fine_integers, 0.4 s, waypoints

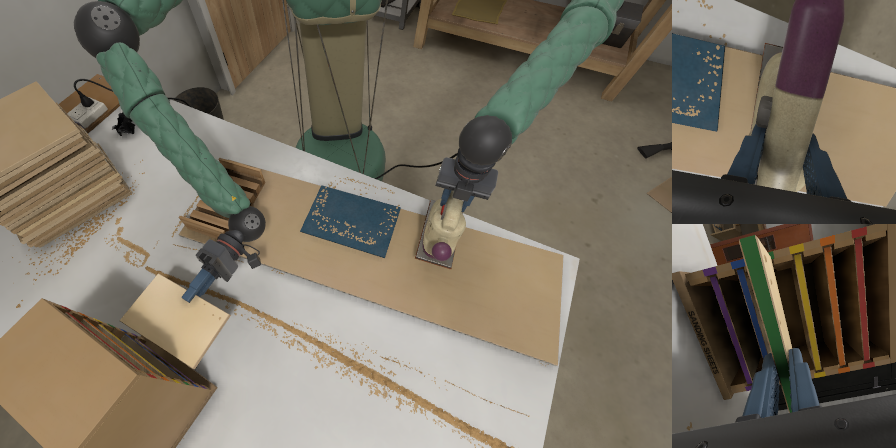R 1050 -396 949, 84 -55 0, 0 0 100, 11. L 890 212 988, 0 0 -100, 42 91 0, 34. Base. Camera 1306 -77 1669, -49 1 -87, 8 100 -3
104989,-39577,94892,14297,7717,7697,1144,88998,21232,98755,-6747,-30672,0,3443,0,0,0

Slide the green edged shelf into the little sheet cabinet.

106128,-40207,94832,14248,7692,7712,0,89041,21354,99140,-6776,-30652,-9,2443,-10,-5,-9
